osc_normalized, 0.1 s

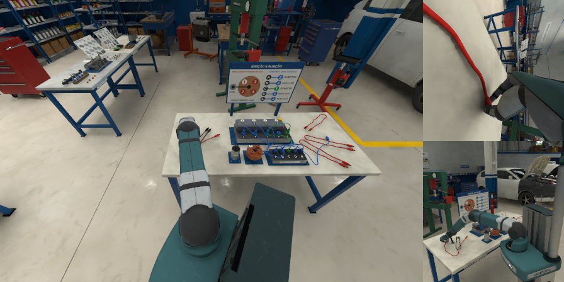R 509 -655 816, -15 -63 -76, 97 -23 0, 3, tips 15 34 124, 16 58 125, 7 45 63. Base. Head -65 46. Camera -26 100 1626, 29 -62 -72, -90 -43 0

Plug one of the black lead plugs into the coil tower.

[0.000, 0.000, 0.000, 0.000, 0.000, 0.000, 1.00, -0.003, -0.032, 0.010, -0.006, 0.030, 0.011, 0.000, 0.000, 0.000, 0.000, 0.000, 0.000, 0.000, 0.000]
